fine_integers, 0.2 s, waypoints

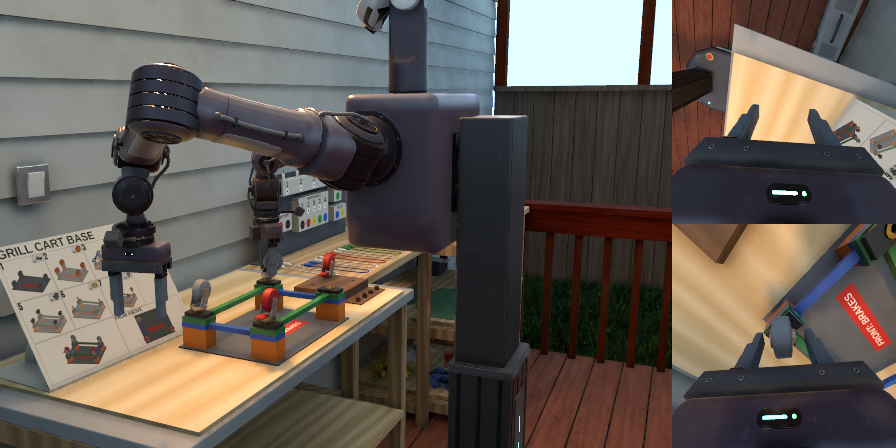R 546 -304 127, -1 0 -100, -76 65 1, 58. L 444 302 195, 0 0 -100, 97 22 0, 70. Base. Camera -390 1234 564, 43 -89 -18, -90 -43 0
54562,-30395,12722,13088,-28478,-75,5775,44430,30168,19528,-19577,-24569,80,7046,0,0,0

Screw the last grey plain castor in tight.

53240,-31350,14713,13581,-28247,-74,5872,44393,30172,19554,-19578,-24577,75,7046,-2,-1,0
